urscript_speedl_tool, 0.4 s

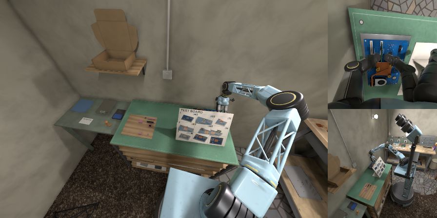R 546 828 732, -2 100 -9, -14 -9 -99, 7, tips 0 -17 176, 30 124 157, 0 14 178, -30 124 157. Base. Head 15 48. Camera 1740, 0 74 67, 100 0 0

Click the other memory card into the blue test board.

speedl(in_tool([-0.096, 0.019, -0.007, 0.00, -0.05, 0.57]), a=5)
rq_move(240)
set_thumb([0.000, 0.000, 0.000])
set_index([0.000, 0.000, 0.000])
set_middle([0.000, 0.003, 0.000])
set_ring([0.000, 0.000, 0.000])
set_base([0.000, 0.000, 0.000])
set_head([0.00, 0.00])
